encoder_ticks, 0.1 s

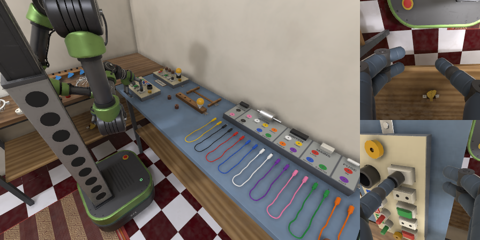R joints -69 -10 120 -53 -78 -120, 342 78 857, 35 4 -94, -93 -8 -35, 65, tips 0 -44 146, 12 38 147, -12 38 147. L joints -6 -39 103 0 -104 0, 104 219 619, 0 0 -100, -99 12 0, 40, tips 0 29 145, 12 -28 147, -12 -28 146. Torso joints 596. Base. Camera -31 -824 1413, 48 59 -65, 77 -64 0
1266,1929,3413,1446,1161,687,65,0,-44,146,12,38,147,-12,38,147,1974,1607,3225,2046,861,2043,40,0,29,145,12,-28,147,-12,-28,146,596,0,0,2048

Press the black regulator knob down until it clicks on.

1284,1938,3412,1486,1146,658,49,0,-28,146,12,38,147,-12,38,147,1975,1606,3228,2045,859,2041,40,0,29,145,12,-28,147,-12,-28,146,595,0,0,2048
